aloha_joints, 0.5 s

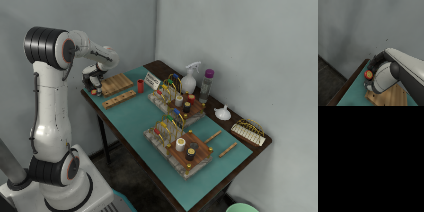R joints -38 19 110 38 50 -108, 412 438 38, -1 1 -100, -12 99 1, 45, tips 21 33 176, 34 100 178, 9 100 177, -14 57 94, -30 55 84. Torso joints 362. Base. Camera 44 -465 808, 51 52 -69, 75 -66 5
[-0.662, 0.330, 1.917, 0.663, 0.865, -1.887, 0.33, 0.021, 0.033, 0.176, 0.034, 0.100, 0.178, 0.009, 0.100, 0.177, -0.014, 0.057, 0.094, -0.030, 0.055, 0.084, 0.362, 0.000, 0.000, 0.000]

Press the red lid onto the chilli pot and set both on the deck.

[-0.662, 0.329, 1.918, 0.664, 0.864, -1.888, 0.24, 0.021, 0.039, 0.176, 0.034, 0.091, 0.178, 0.009, 0.094, 0.177, -0.014, 0.057, 0.094, -0.030, 0.055, 0.084, 0.362, 0.000, 0.000, 0.000]
